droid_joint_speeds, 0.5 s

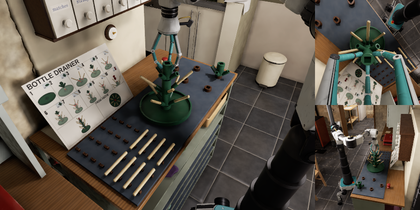R joints 102 66 -104 126 92 -85 -25, 471 -290 253, 1 1 -100, 9 100 1, 35, tips 0 -23 199, 21 12 199, -21 13 199. Torso joints 535. Camera 333 480 723, 17 -73 -66, -97 -23 0

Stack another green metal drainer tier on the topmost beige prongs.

[-0.02, 0.00, -0.01, 0.00, -0.02, 0.01, 0.00, 0.89, 0.000, 0.000, 0.000, 0.000, 0.000, 0.000, 0.000, 0.000, 0.000, 0.000]
